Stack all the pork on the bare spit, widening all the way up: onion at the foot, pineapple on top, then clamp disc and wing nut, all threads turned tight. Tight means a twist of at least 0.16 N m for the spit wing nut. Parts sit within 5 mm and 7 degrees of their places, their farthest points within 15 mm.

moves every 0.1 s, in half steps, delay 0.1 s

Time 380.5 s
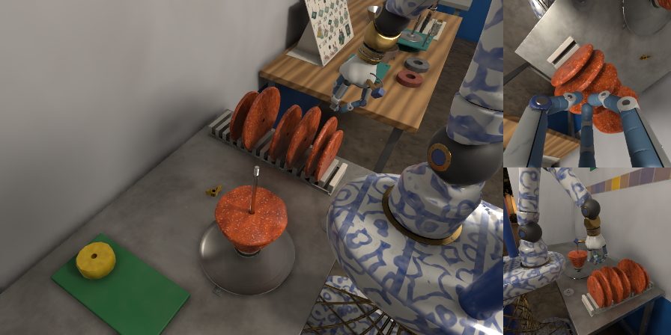C545 R570622435478597505406478528012t500483644i511506643m489506643e594505374

R516528503501540496500i506503503
R510526502500530498500
R506520499500520498500
R502512500500510498500m499501501
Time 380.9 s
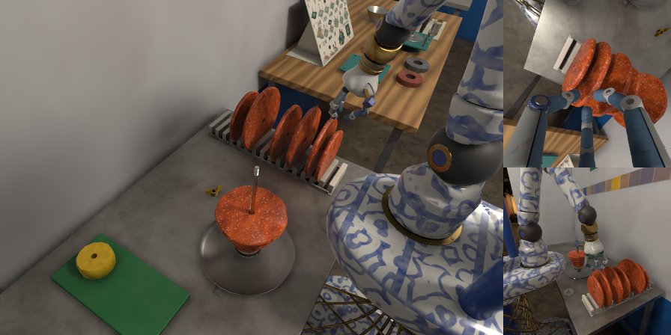C545 R574627436482598510417479551024t500480646i517510646m483510646e593505376

R500506500
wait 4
R500500500
hold
hold
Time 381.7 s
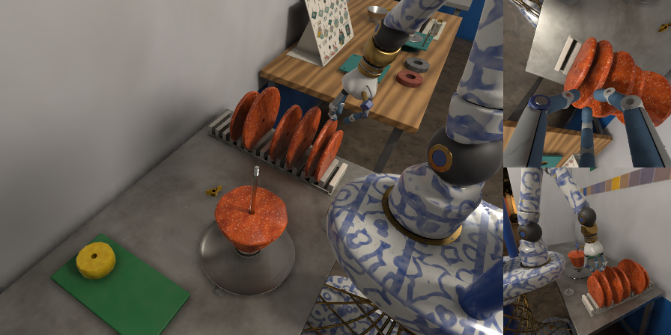C545 R574629436483598511418480553025t500479646i517510647m482511647e593505377

hold
hold
R500502500
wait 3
R500504498
R499510496500502500500
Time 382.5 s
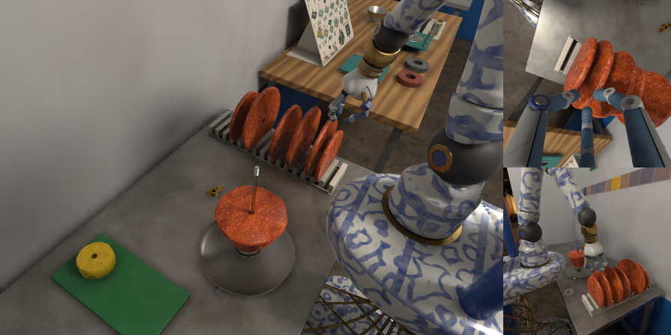C545 R574629436483598511418480553025t500479646i517510647m482511647e593506377

R499520496
R497528495
R499540496
R500548498502500502500
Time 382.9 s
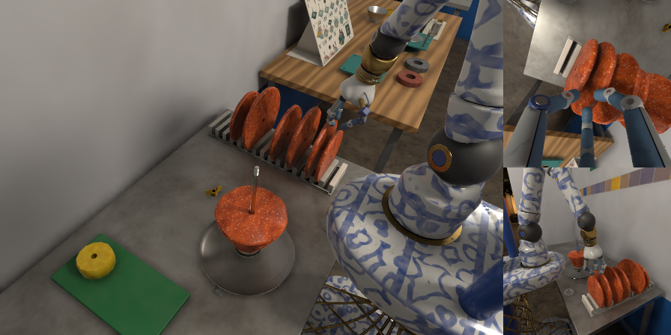C545 R574634435483598511418480554025t500479646i518510647m482511647e592506380

R500554498
R500554500
R498554500
R498554500
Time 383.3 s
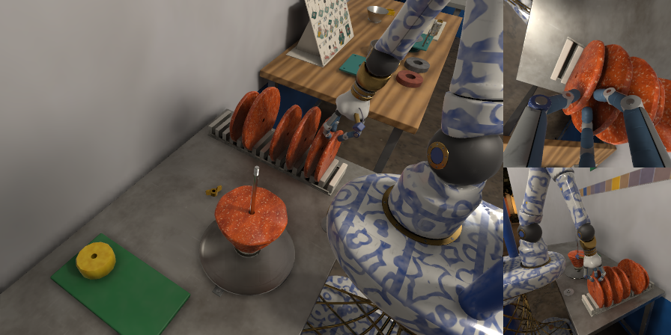C545 R574645434482598512418479554025t500479646i518510647m482510647e592511390

R500550500
R500544500
R500534500
R500524500
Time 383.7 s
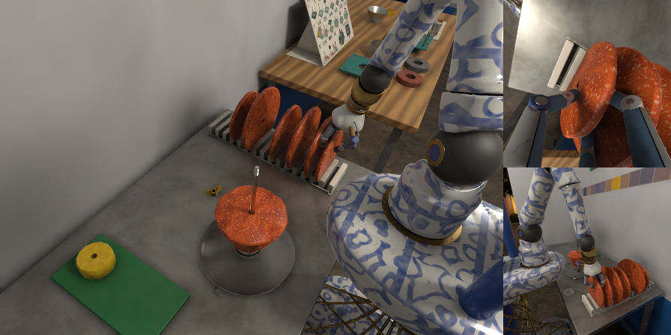C545 R574655434482598512418479554025t500479646i518510647m482510647e595517401

R498512500
R498506502
Ri501501500
hold
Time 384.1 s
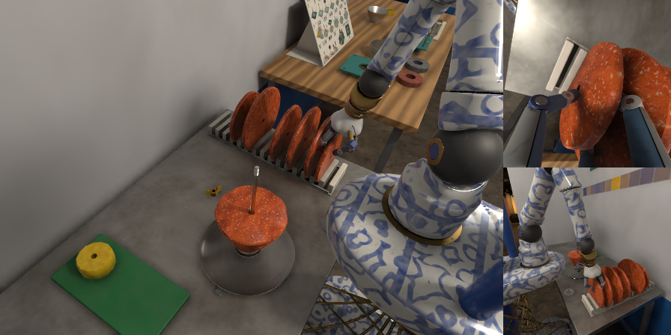C545 R574658434482598512418479554025t500479646i518509647m482510647e598519405

R500500500i501502500m500502500
Rt500505500i496499500m505498500
hold
Rt500502500
Rt500498500i496498500m505497500
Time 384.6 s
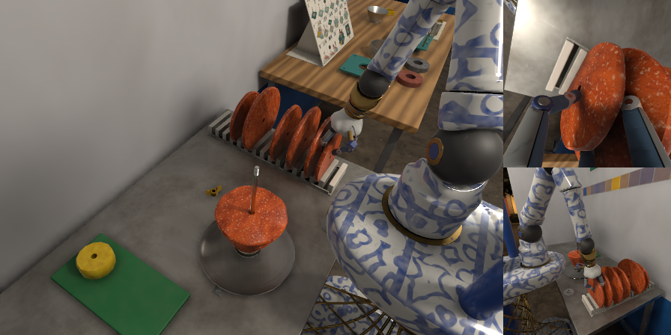C545 R574658434482598512418479554019t500482647i515509647m485509647e598520405

Ri496497500m505497500
Ri496497500m505497500
Ri495497500m505497500
Ri495497500m506496499
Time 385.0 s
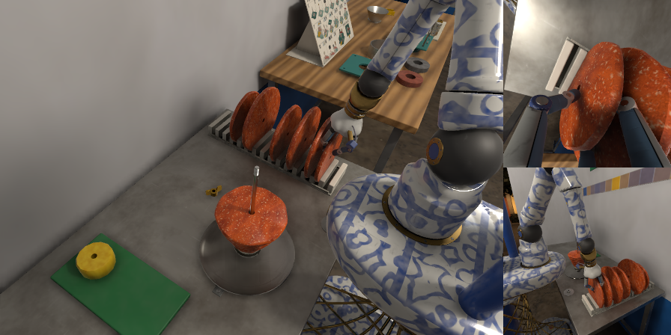C545 R573658434482598512418479554015t500479647i512507647m490506647e598520405

Ri495497500m506496499
Ri494497500
Rt500505498i494496496m506496496
Rt500515494i483490488m517490488
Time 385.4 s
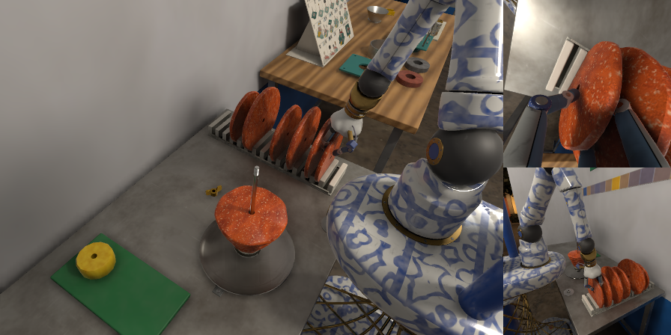C545 R574658434482598512418479554009t500479647i508505648m493504648e598520405

Rt500523488i474485478m526484477
Rt500525486i472484475m529483474
Rt500525486
hold
Rt500524487
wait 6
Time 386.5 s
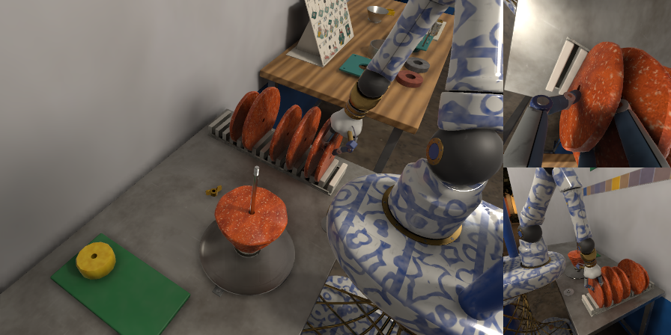C545 R574658434483598512418479554004t500482646i505504646m495504646e597520406

hold
R500496500
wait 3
R500492500
R500484500
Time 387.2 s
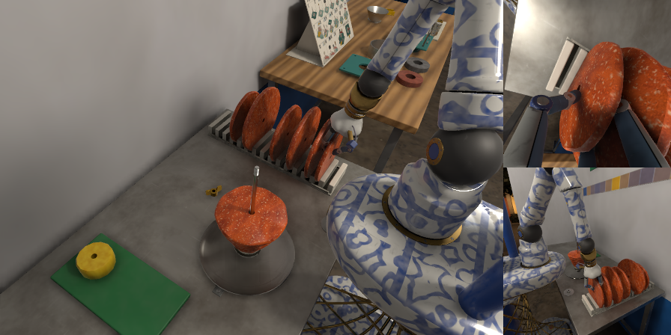C545 R574658434483598512418479554004t500482646i505504646m495504646e597520405

R500474500
R500464500
R500450500e470468447
R500438500e468464435
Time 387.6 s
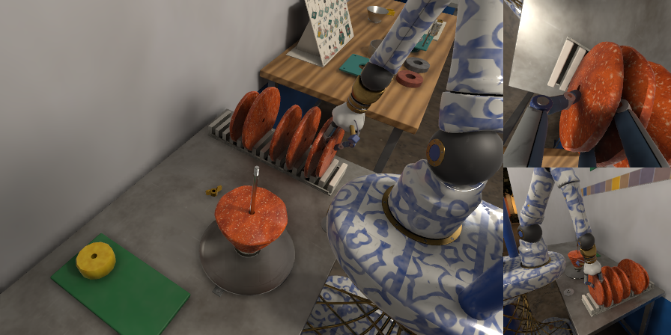C545 R574652434482598512418479554004t500482646i505504646m495504646e595516400

R500424500e477462420
R502410500e491462409
R502390498e510464398
R502376500
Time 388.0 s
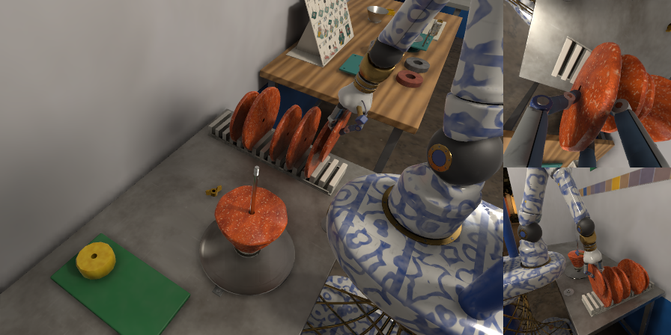C545 R573635434482598512419478554004t500482646i505503646m495503646e590508384

R502370500
R502374500498498502500
R500384500495492507500
R498398500493484515500
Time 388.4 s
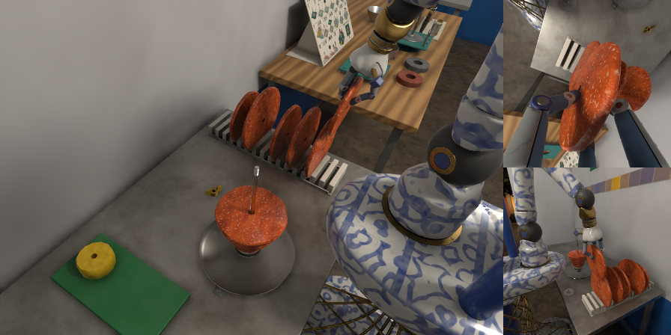C545 R574609434480597511418477553004t500482646i505503646m495503646e597503363

R494418497489476524500
R490434490488468532500
R478444479486464538500
R468452467486462540500
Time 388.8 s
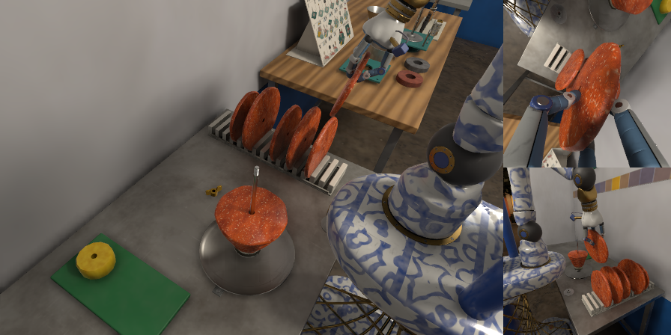C545 R571593432462592499415465539004t500482646i505503646m495503646e600502359

R458460455484462540500
R450464445484462542500
R443472438484462542500
R440480433484462542500
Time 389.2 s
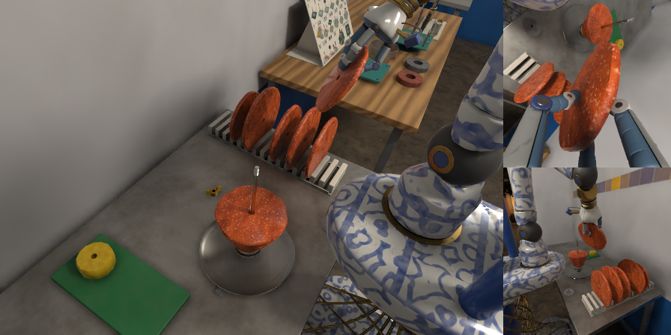C545 R561585422441577477420445522004t500482646i505503646m495503646e599502362

R436486430484462542500
R433492428484462542500
R431500425484462542500
R430506423484462542500
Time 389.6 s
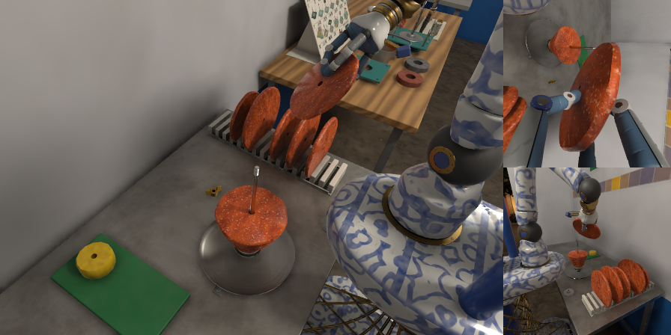C545 R547582406431555452434425509004t500482646i505503646m495503646e596503367

R429512425484462542500
R429518425484462542500
R429526425484464542500
R429534425484464542500
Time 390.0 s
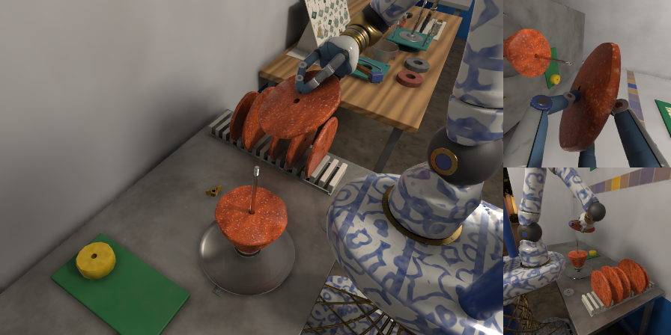C545 R533584390435529429457410502004t500482646i505503646m495503646e588506378

R432540432484464540500
R439546439484464540500
R448552451484464540500e424582587
R459554461484466538500e440592588
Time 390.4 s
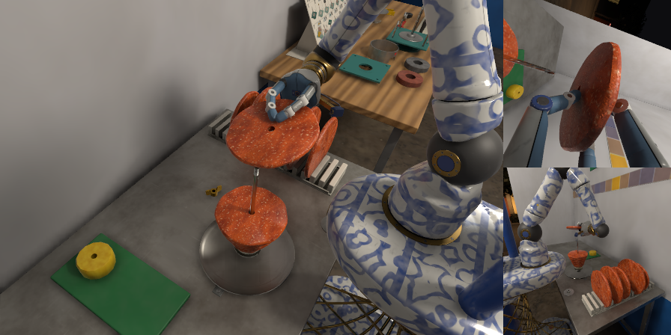C545 R520592376452504412483402504004t500481646i505503646m495503646e573517394

R469550473488472532500e460588578
R479542482491480525500e478574561
R488528489495490515500e492550541
R495516495497496506500e501526525
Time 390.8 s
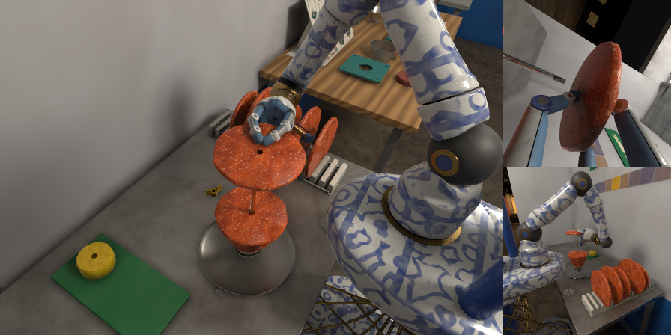C545 R514601371470489405503401511004t500481646i505503646m495503646e564534410

Re504510511
R500500500500500500500
hold
hold
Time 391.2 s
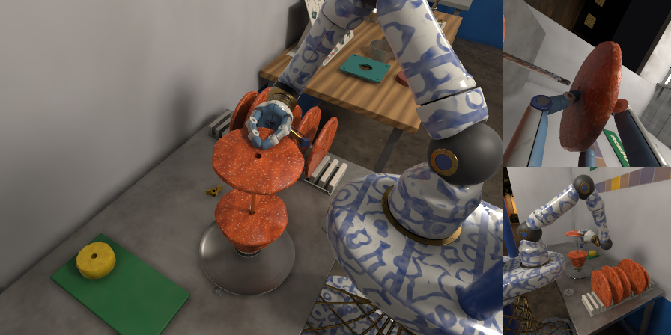C545 R514602371471488405504401511004t500481646i505503646m495503646e564538413

hold
R502500498
R502504498498500500500e508508512
R500508498e511514518
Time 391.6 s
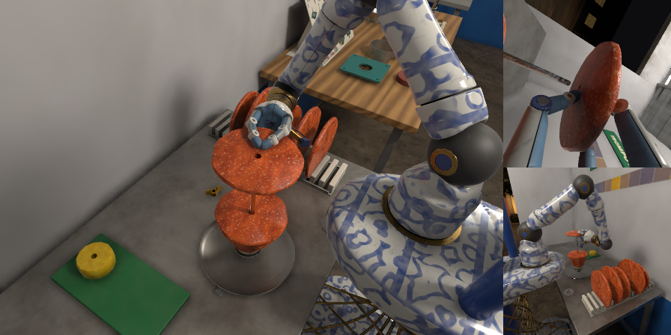C545 R514603371471488405504401511004t500481646i505503646m495503646e564538413

R500508500496500497500e509516518
R500510498
R500512498
R502512498498500500500
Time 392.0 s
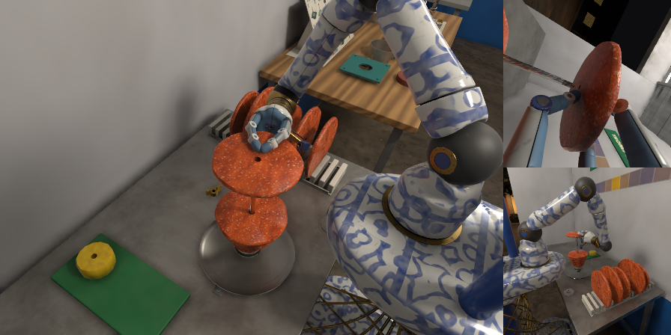C545 R514605370471487405502401513004t500481646i505503646m495503646e565540416

R502512500
R500508500502500498500
R500504500509500498500
R500500498515500495500
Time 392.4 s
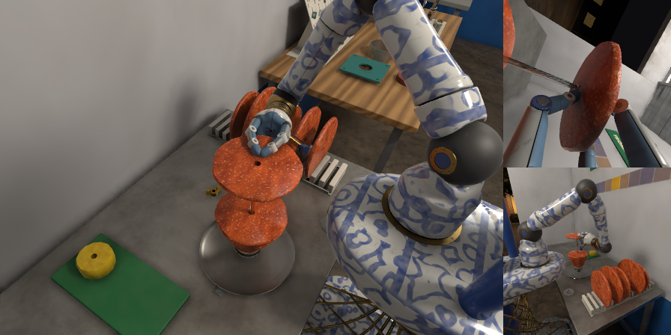C545 R514607370471488405501401512004t500481646i505503646m495503646e565542417

R500500498522500494500
R500502498524500494500
R500504498524500494500
R498504498524500492500
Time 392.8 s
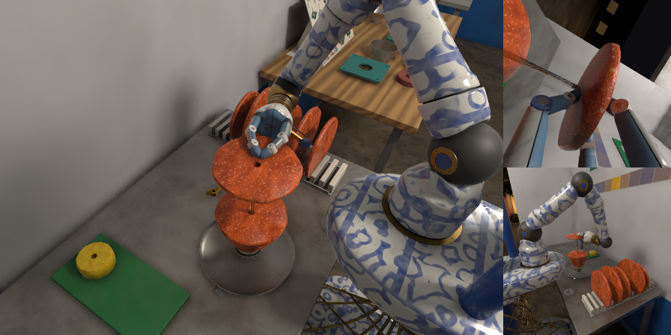C545 R514608370471503404497400497004t500482646i505503645m495503646e566535412

R498504498524500492500
R500504498520500494500
R500504500513500496500
R500504500507500497500
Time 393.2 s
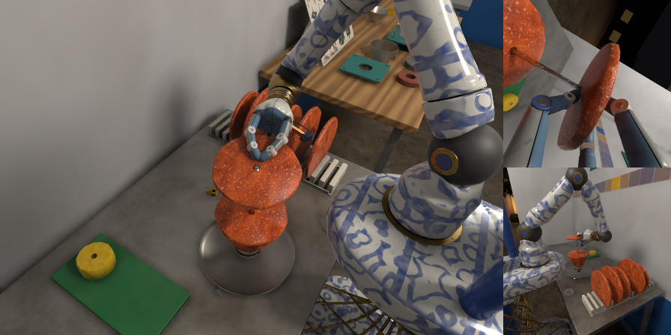C545 R514609370471518406493402483004t500482646i505503645m495503646e567529407

R500502500
hold
hold
R500502500502500500500t500513494i485492490m515491490
Rt500501500i499500500m501500500
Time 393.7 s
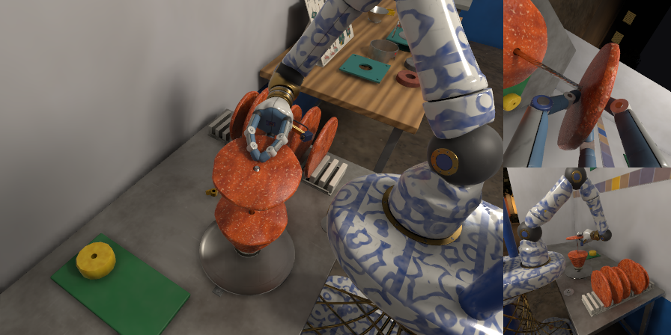C545 R514609370471520406492402481004t500482646i505503645m496503646e568528405

Rt500499500i501500500m499500500
Rt500499500i501501500m499501500
Rt500499499i501500499m499500499
Rt500498499i502501499m498500499
Rt500491499i511506500m488506500
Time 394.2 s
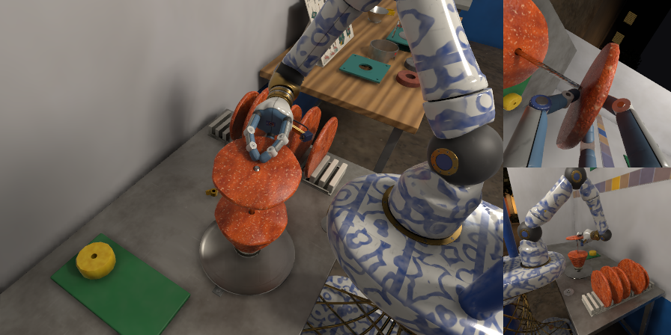C545 R514609370471521406492402481010t500479647i508505646m494505646e568527405

Rt500486500i516509501m478511500
Rt500483500i520511501m474514499
Rt500483500i519511500m479511500
Rt500483500i518510500m484509500
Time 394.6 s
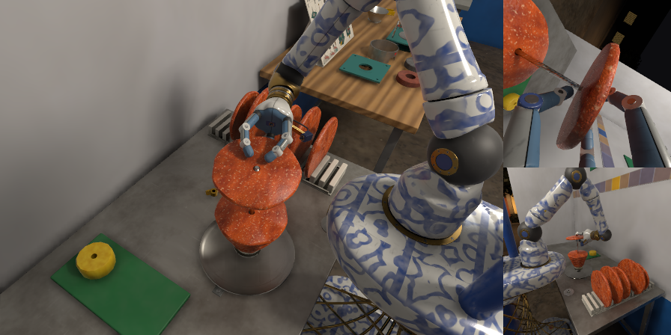C545 R514609370471521406492402481041t500466646i521512647m476514646e568527405

Rt500482500i518510500m486508501
Rt500482500i518510500m485509501
Rt500482500i517510500m484510500
Rt500482500i517510500m483510500
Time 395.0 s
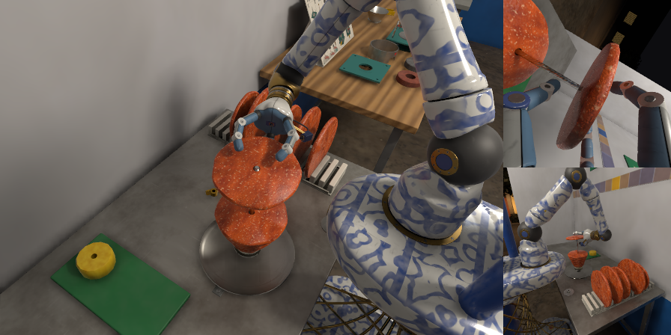C545 R514609370471521406492402481087t500444647i542524647m457524647e568527405

Rt500486500i513508500m487508500
Rt500493500
Rt500501500
Rt500504500
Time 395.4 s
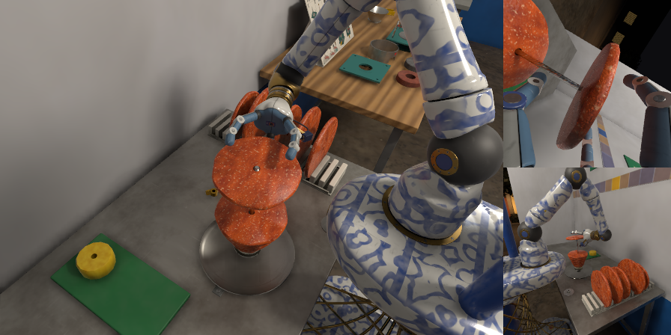C545 R514609370471521406492402481125t500425647i559534647m441535647e568527405

Rt500504500
R500502500
hold
R500502502502500498500
R502502502507500497500
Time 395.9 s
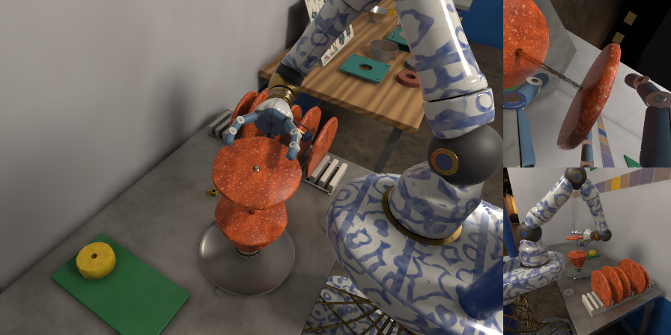C545 R514610370471521407492402481124t500430647i560535647m440535647e567528405

R502502500511500498500
R502502500513500496500
R500500502513500496500
R500500502515500497500
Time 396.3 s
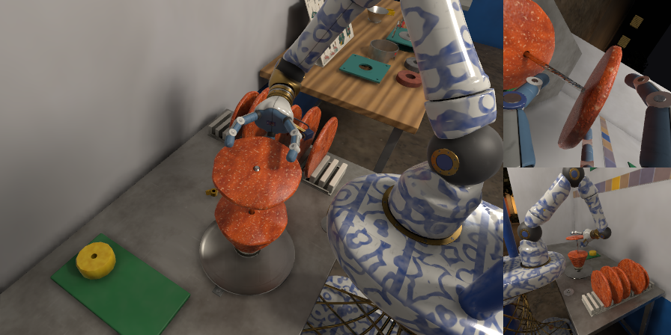C545 R514610370472528408490404473124t500430647i560535647m440535647e568525403

R500500502517500495500
R500500502517498495500
R502500500517498495500
R502500502520500494500
